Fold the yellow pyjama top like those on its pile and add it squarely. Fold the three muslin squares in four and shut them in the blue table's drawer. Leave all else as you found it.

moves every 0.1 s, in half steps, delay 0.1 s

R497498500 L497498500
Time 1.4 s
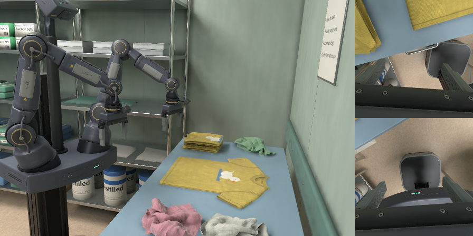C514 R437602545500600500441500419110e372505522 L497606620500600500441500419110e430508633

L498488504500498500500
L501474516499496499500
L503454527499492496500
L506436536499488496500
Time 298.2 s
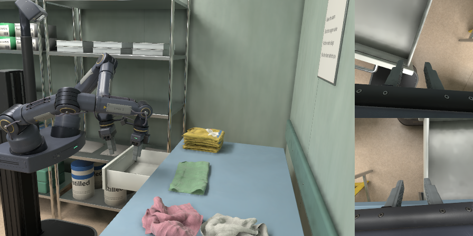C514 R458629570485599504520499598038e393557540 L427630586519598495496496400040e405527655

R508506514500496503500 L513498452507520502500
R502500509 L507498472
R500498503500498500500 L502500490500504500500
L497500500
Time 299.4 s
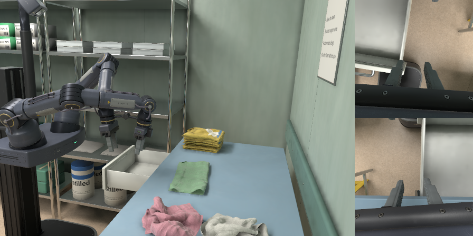C514 R460621572483598503517500599038e396554545 L430621577517599497483500401040e409526647

R499478501e504478502 L499478501e504476496
hold
hold
hold
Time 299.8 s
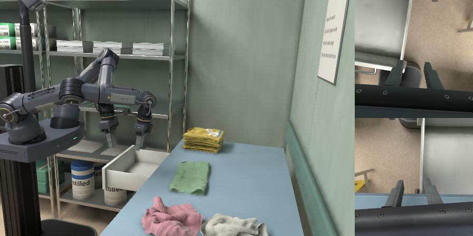C514 R460618572483598503517500599038e396549545 L430618577517599497483500401040e409521647

hold
hold
B503500500
B510500500
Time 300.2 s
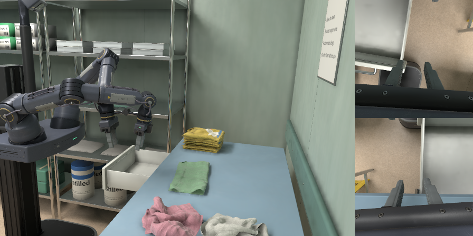C514 R460618572483598503517500599038e396549545 L430618577517599497483500401040e409521647

B521500500
B531500500
B540501500
B547501500
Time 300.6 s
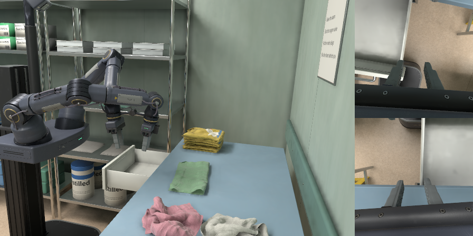C514 R470618570483598503517500599038e404549543 L440618575517599497483500401040e417521644

B553500500
B558500501
B561501501
B562501500
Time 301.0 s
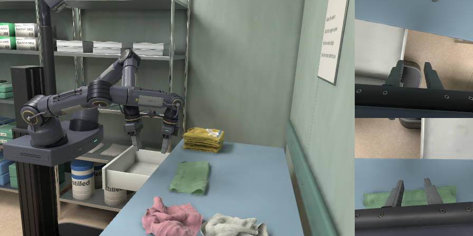C514 R497618563483598503517500599038e433549536 L467618568517599497483500401040e445521637

R494496503 B562501500
B558500500
B555500500
B549500500
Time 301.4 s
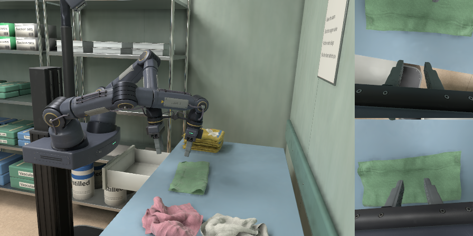C514 R518618557483598503517500599038e452548530 L489618562517599497483500401040e465521632

B542501500
B532501500
B523500500
B512500501
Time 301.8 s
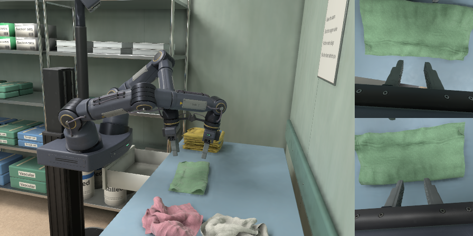C514 R535618553483598503517500599038e470548525 L505618558517599497483500401040e483521627

hold
hold
hold
hold
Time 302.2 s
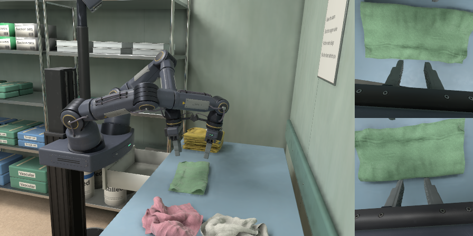C514 R536617553483599503516500599038e473548524 L506617557517598497483500401040e485521627

hold
hold
hold
R496510501 L499510501
